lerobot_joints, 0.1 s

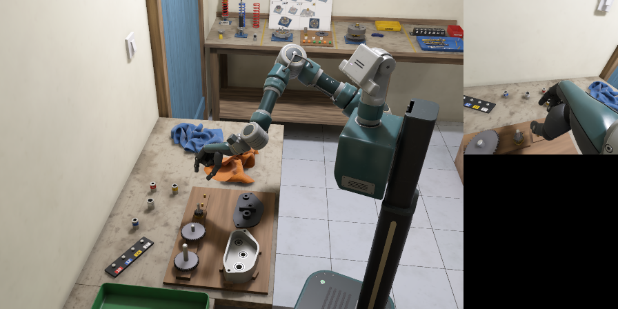R joints 117 1 -114 105 -130 62 -34, 525 220 184, 24 49 -84, 96 -22 15, 22, tips 14 21 124, 16 73 125, 6 44 74, -10 40 67, -21 39 60. Torso joints 600. Base. Camera -101 1266 1128, 36 -73 -58, -90 -44 -1
{"j1.pos": 116.9, "j2.pos": 0.9, "j3.pos": -114.5, "j4.pos": 105.1, "j5.pos": -130.0, "j6.pos": 61.9, "j7.pos": -33.9, "grip.pos": 23, "thumb_x.pos": 14.5, "thumb_y.pos": 21.1, "thumb_z.pos": 124.2, "index_x.pos": 15.6, "index_y.pos": 72.7, "index_z.pos": 125.2, "middle_x.pos": 5.8, "middle_y.pos": 43.6, "middle_z.pos": 74.3, "ring_x.pos": -9.8, "ring_y.pos": 40.2, "ring_z.pos": 66.6, "little_x.pos": -21.4, "little_y.pos": 39.2, "little_z.pos": 60.0, "t1.pos": 600.4, "forward.pos": 0.0, "left.pos": 0.0, "turn_left.pos": 0.0}

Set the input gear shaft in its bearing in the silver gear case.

{"j1.pos": 113.9, "j2.pos": -1.7, "j3.pos": -115.6, "j4.pos": 99.4, "j5.pos": -126.2, "j6.pos": 54.8, "j7.pos": -43.6, "grip.pos": 23, "thumb_x.pos": 14.3, "thumb_y.pos": 21.2, "thumb_z.pos": 124.2, "index_x.pos": 15.5, "index_y.pos": 73.3, "index_z.pos": 124.8, "middle_x.pos": 5.7, "middle_y.pos": 43.7, "middle_z.pos": 74.3, "ring_x.pos": -10.2, "ring_y.pos": 40.7, "ring_z.pos": 65.8, "little_x.pos": -21.2, "little_y.pos": 39.2, "little_z.pos": 60.1, "t1.pos": 600.4, "forward.pos": 0.0, "left.pos": 0.0, "turn_left.pos": 0.0}
